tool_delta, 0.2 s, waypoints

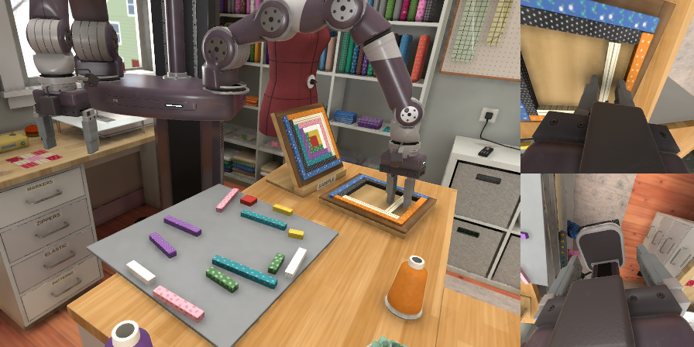R -412 269 703, 0 100 0, -99 0 15, 94. L 376 390 742, 10 99 -9, 73 -13 -67, 31. Base. Camera 1130, 2 41 91, 100 -5 0

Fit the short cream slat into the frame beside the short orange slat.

R500500500500500500500 L501499499487500500500 B500500500
